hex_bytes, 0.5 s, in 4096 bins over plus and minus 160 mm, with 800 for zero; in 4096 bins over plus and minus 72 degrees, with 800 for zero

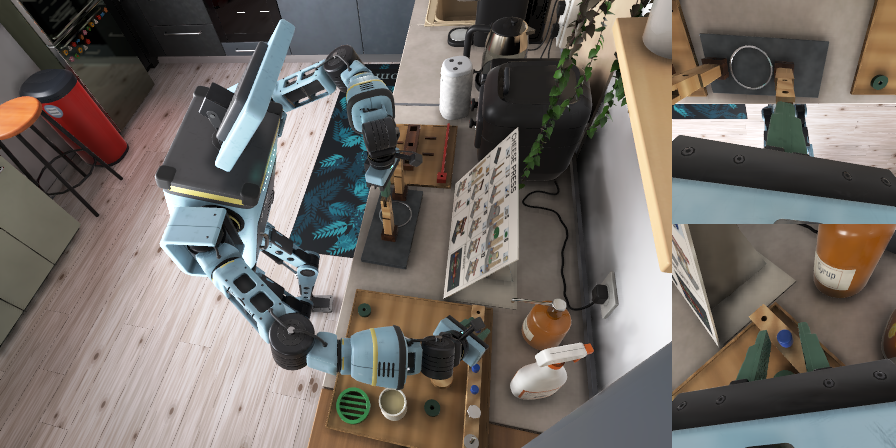R 176 1047 385, 56 65 52, 68 0 -73, 34. L -17 892 722, 0 100 -1, -45 -1 -89, 0. Base. Camera 2028, -14 81 57, 99 17 0

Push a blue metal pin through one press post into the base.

8067F5821800800800FFF800800800800800800FF5800800800
